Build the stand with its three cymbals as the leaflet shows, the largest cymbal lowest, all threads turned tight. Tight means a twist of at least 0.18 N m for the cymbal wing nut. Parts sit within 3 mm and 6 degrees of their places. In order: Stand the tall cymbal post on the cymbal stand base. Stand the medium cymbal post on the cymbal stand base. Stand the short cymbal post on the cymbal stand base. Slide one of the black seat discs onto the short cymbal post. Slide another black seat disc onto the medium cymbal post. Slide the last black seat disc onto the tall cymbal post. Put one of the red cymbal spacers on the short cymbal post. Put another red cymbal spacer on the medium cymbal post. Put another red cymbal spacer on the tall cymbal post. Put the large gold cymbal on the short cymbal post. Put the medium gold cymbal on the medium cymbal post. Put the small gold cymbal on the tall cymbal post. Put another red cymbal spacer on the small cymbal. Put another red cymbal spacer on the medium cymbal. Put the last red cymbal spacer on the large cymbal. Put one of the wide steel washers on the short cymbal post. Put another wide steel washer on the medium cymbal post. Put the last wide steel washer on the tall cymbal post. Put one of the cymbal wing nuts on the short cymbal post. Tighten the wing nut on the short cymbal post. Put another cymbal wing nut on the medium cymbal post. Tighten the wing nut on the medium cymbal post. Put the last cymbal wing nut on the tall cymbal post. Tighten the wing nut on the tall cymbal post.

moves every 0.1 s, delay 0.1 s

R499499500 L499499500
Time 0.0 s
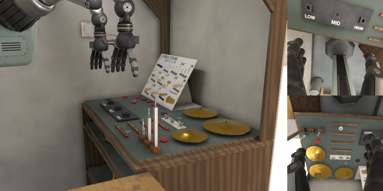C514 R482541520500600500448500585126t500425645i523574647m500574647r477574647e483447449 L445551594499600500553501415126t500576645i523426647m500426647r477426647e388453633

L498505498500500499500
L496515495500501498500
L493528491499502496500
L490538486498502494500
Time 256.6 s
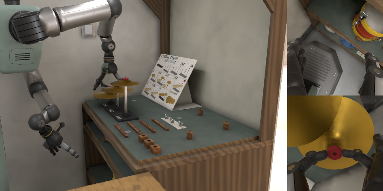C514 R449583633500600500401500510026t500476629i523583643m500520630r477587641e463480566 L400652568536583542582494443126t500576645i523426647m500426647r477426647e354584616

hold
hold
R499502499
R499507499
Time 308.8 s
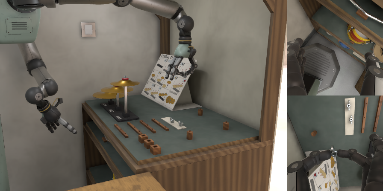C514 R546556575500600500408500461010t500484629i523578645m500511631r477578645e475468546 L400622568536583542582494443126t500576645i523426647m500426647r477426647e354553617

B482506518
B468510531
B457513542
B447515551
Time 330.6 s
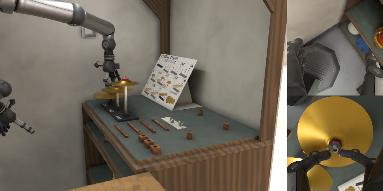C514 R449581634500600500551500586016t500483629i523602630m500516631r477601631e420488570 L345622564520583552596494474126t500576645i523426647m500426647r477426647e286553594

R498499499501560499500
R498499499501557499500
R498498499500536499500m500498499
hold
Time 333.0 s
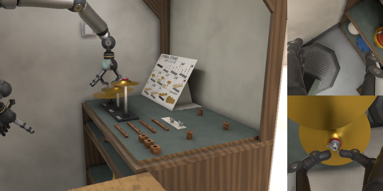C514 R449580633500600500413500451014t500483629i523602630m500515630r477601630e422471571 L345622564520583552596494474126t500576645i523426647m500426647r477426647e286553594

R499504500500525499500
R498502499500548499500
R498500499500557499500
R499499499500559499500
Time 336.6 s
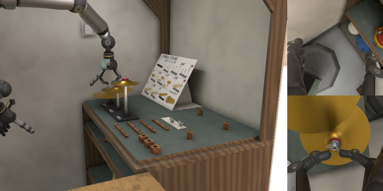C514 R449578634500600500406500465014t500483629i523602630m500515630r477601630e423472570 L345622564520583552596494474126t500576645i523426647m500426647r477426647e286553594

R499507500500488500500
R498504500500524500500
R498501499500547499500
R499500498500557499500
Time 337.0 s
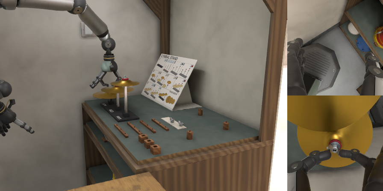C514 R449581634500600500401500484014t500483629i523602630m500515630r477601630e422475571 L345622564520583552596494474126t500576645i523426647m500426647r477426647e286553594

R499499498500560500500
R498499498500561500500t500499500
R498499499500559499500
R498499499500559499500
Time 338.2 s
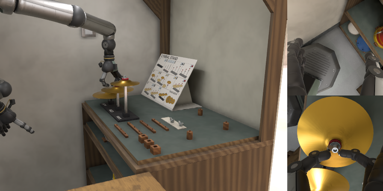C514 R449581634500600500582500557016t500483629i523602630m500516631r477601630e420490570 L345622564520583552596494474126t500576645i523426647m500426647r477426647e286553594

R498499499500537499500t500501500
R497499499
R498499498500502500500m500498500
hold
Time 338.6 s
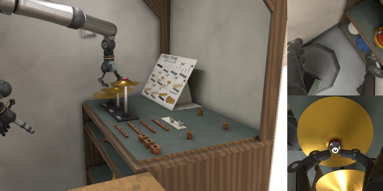C514 R449581634500600500596500527016t500483630i523602630m500516631r477601630e420491570 L345622564520583552596494474126t500576645i523426647m500426647r477426647e286553594

hold
R498496499500475500500m500498499e500494501
R498492499500450500500t500500499e503489500
R499491500500441500500e502487500
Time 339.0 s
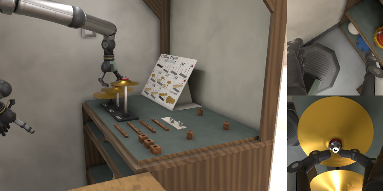C514 R449580634500600500580500560014t500483629i523602630m500515630r477601630e421488569 L345622564520583552596494474126t500576645i523426647m500426647r477426647e286553594

R498492501500440501500m500501500e502482502
R498495499500440501500e502482503 Le500500501
R498497498500441500500
R498498499500440500500
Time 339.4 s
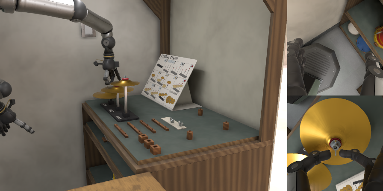C514 R449578634500600500503500600015t500483629i523602630m500515630r477601630e423481569 L345622564520583552596494474126t500576645i523426647m500426647r477426647e286553594

R499499499500441501500
R499498499500442501500
R498499499500442500500
R498499500500442500500
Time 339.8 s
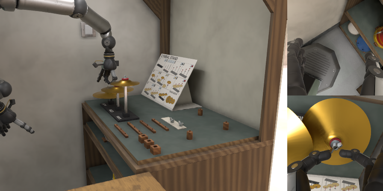C514 R449578633500600500425500566015t500483629i523602630m500516630r477601630e423477569 L345622564520583552596494474126t500576645i523426647m500426647r477426647e286553594

R498498500500440500500
R498498500500440500500
R498499500500441500500
R499503499500446500500
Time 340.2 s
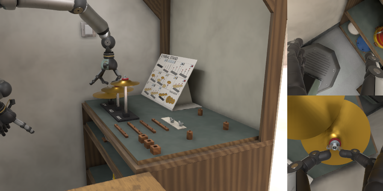C514 R449578634500600500401500484015t500483629i523602630m500516630r477601630e423472570 L345622564520583552596494474126t500576645i523426647m500426647r477426647e286553594

R499506499500454500500
R498507499500488500500
R498504500500525500500
R499502499500548499500
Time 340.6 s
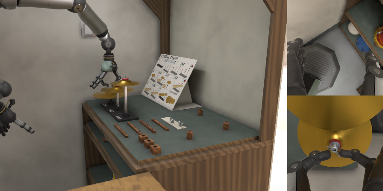C514 R449581634500600500407500464015t500483629i523602630m500516630r477601630e422474571 L345622564520583552596494474126t500576645i523426647m500426647r477426647e286553594

R499500499500557499500
R498499499500560499500
R498499498500560499500
R498499498500561500500e497511500
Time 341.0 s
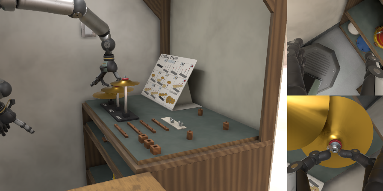C514 R449581634500600500413500548015t500483629i523602630m500516630r477602630e422480570 L345622564520583552596494474126t500576645i523426647m500426647r477426647e286553594

R498499498500560500500
R498499499500560499500
R498499499500560499500m500499500
R498499499500560499500
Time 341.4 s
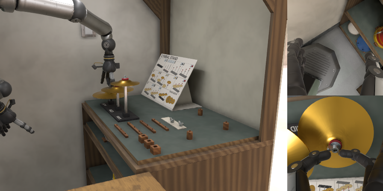C514 R449581634500600500484500599016t500483629i523602630m500516631r477601630e422484570 L345622564520583552596494474126t500576645i523426647m500426647r477426647e286553594

R498499499500560499500t500500501
R498499499501560499500
R498499499501559499500
R498499499500561499500t500501500
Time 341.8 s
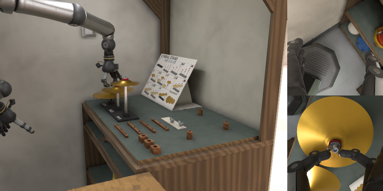C514 R449581634500600500567500574016t500482629i523602630m500516631r477602630e421488569 L345622564520583552596494474126t500576645i523426647m500426647r477426647e286553594

R498499499500557500500m500498500
R497499499500538500500
R498499499500514499500
Rm500498499
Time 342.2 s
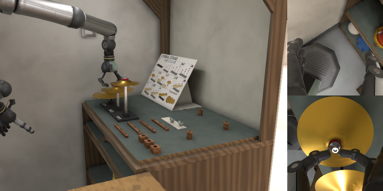C514 R449581634500600500596500527015t500483629i523602630m500516631r477602630e420490570 L345622564520583552596494474126t500576645i523426647m500426647r477426647e286553594

hold
R498498499500497500500
R498496499500477500500e501493502
R498493499500454501500e502487500
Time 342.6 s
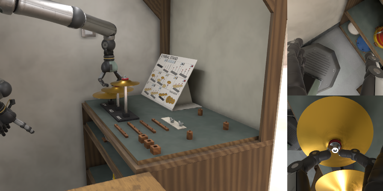C514 R449581634500600500592500540014t500483629i523602630m500515631r477602630e421489570 L345622564520583552596494474126t500576645i523426647m500426647r477426647e286553594

R499491499500443501500m500500499
R498491500500440501500m500501500
R498495499500440500500
R498497499500439500500
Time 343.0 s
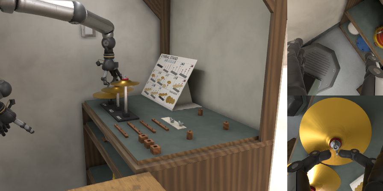C514 R449578634500600500527500596014t500483629i523602630m500515630r477602630e423484569 L345622564520583552596494474126t500576645i523426647m500426647r477426647e286553594

R498499499500441501500
R498498500500440501500e498489504
R498499499500440500500
R499498499500441500500
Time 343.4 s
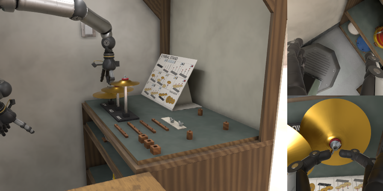C514 R449578634500600500442500582014t500483629i523602630m500515630r477602630e423479569 L345622564520583552596494474126t500576645i523426647m500426647r477426647e286553594

R499498499500440500500
R498499500500440500500
R498499500500439501500e496488507
R498499500500441501500
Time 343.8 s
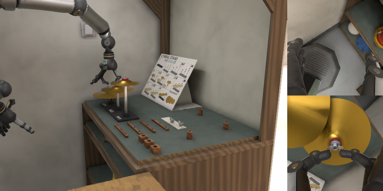C514 R449578634500600500400500505014t500483629i523602630m500515630r477602630e423474570 L345622564520583552596494474126t500576645i523426647m500426647r477426647e286553594

R498502500500446500500
R498506499500454500500e496503504
R499506499500488500500e497510503
R499505499500525499500
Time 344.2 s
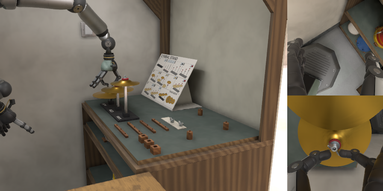C514 R449580634500600500412500452014t500483629i523602630m500515630r477602630e422473571 L345622564520583552596494474126t500576645i523426647m500426647r477426647e286553594

R498502499500548499500
R498500499500557499500
R498499499500560499500
R498499498500560499500t500500499
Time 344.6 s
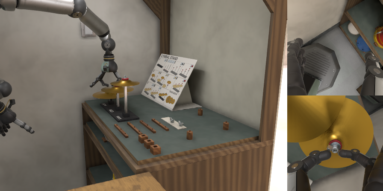C514 R449581634500600500404500527015t500483629i523602630m500515630r477602630e422479571 L345622564520583552596494474126t500576645i523426647m500426647r477426647e286553594

R498499498501561500500
R498499499501561500500
R498499499500559499500
R498499499500560499500
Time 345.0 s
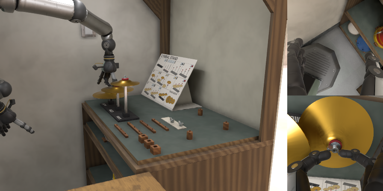C514 R449581634500600500461500592015t500483629i523602630m500516630r477602630e422484569 L345622564520583552596494474126t500576645i523426647m500426647r477426647e286553594

R498498499500561499500
R498499499500560500500
R498499499500560500500m500499500e494504504
R498499499500559499500
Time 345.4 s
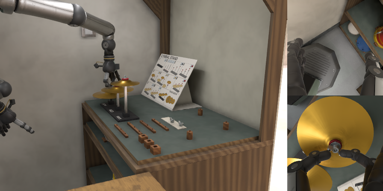C514 R449581634500600500549500587016t500483629i523602630m500516631r477602630e421488570 L345622564520583552596494474126t500576645i523426647m500426647r477426647e286553594

R498498499500560499500
R498498499500557499500
R498499498500538499500
R498499499501514499500
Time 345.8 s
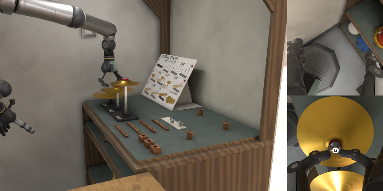C514 R449581634500600500596500529016t500483629i523602630m500516631r477602630e420490570 L345622564520583552596494474126t500576645i523426647m500426647r477426647e286553594

hold
R498499499500500500500m500498499
hold
Rt500500501
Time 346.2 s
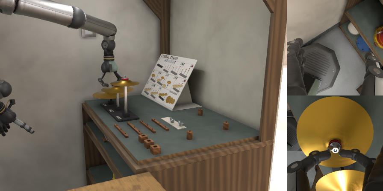C514 R449581634500600500596500527016t500483629i523602630m500516631r477602630e420490570 L345622564520583552596494474126t500576645i523426647m500426647r477426647e286553594

R498498499500497500500
R498496499500477500500
R498493499500454500500
R498491499500442501500
